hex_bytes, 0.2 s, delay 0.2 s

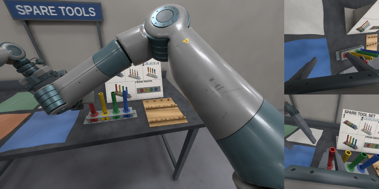R -271 304 457, -13 54 83, 99 0 16, 21. L -426 320 472, 42 91 8, 88 -42 19, 128. Base. Head -11 32. Camera 450, 0 53 85, 100 0 0

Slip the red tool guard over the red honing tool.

7E57FF813800800800E9B800800800800800800000800800800800800
